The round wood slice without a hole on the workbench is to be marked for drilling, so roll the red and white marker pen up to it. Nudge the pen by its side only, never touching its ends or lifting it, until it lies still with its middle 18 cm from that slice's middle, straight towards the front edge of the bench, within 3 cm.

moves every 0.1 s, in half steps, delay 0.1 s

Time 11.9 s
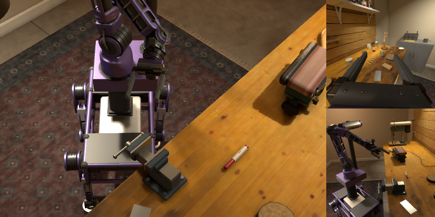C551 R495758472481508402403513520080e451710587

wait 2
R501498496502498500500
R504496491503496497500
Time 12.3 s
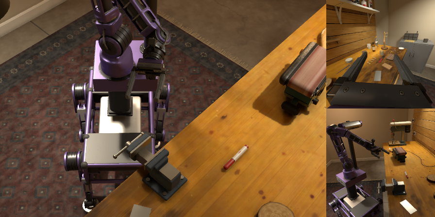C551 R496758471482509402403513519080e451711587

R505492486503494495500
R505488480505492495500
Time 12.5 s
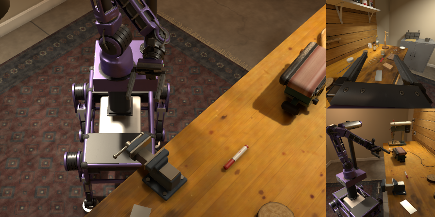C551 R496757470484510402403515517080e450711587

R508484475507490494500e495502512
R510476473506486492500e493502514
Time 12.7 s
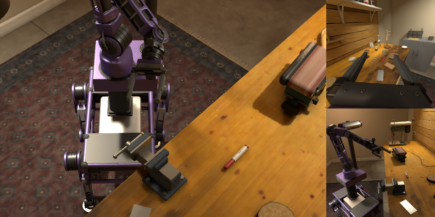C551 R497755467487513402402516515080e449711588

R512468472506482492500e487502516
R511458470506480490500e486504518
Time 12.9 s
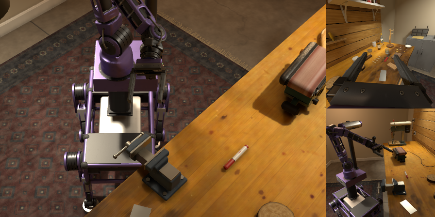C551 R498752464494516401402519509080e448711590

R512448472504476491500e486506520
R508438475500472492500e483506523
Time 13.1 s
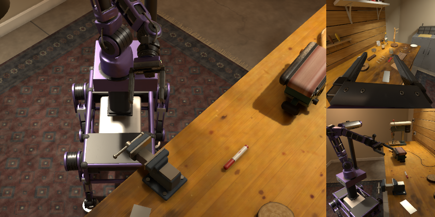C551 R500745460506517402403524498080e447712592

R503430479499472494500e485506522
R502430483498470499500e488506519
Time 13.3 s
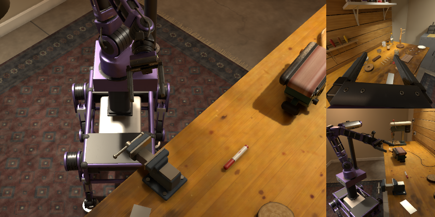C551 R500739458514517402404525490080e445712594

R495436489497468503500
R486452493496466509500
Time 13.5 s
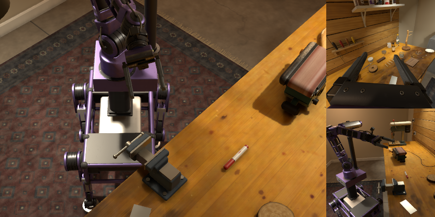C551 R499730457529516406406523475080e444713596

R478472495497466513500
R469490493498466515500e496500499
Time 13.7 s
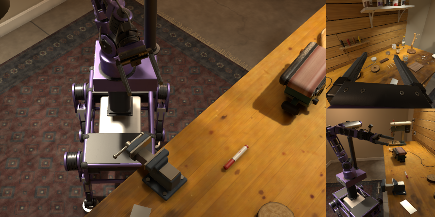C551 R497728456537516409408519466080e444713597

R463506493500468515500
R455518493503470512500
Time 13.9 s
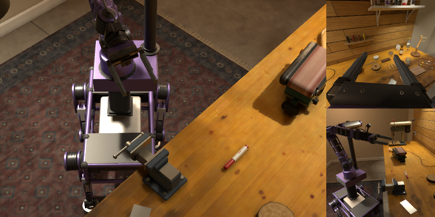C551 R493729455547518414412514455080e444713596

R450528498505472511500
R443532504506474509500
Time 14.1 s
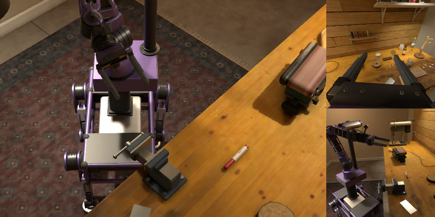C551 R488732455555522420417511446080e445712594

R441532511506476509500
R440532517508478508500
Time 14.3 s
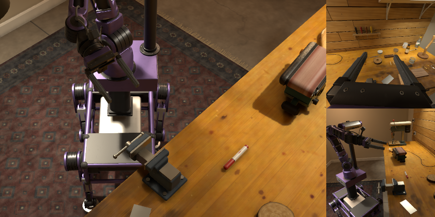C551 R479736457563526427423510437080e446712591

R441532521510482508500e511496477
R446530524510484506500
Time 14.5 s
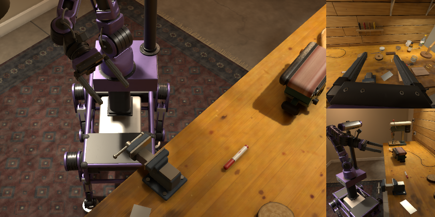C551 R473739459567531432427511433080e447711589

R449526527510486506500
R455522528511490503500
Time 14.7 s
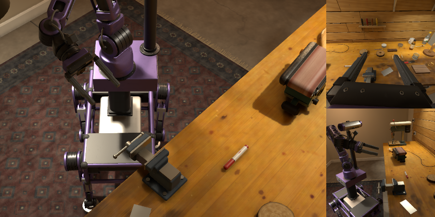C551 R467742462570534437430512429080e448711586

R460516529509490504500
R468512527507492504500
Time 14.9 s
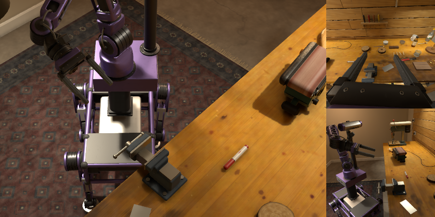C551 R464743465571536440432513428080e450711585

R475508523507494502500e510498491
R482506519504496501500e512498491
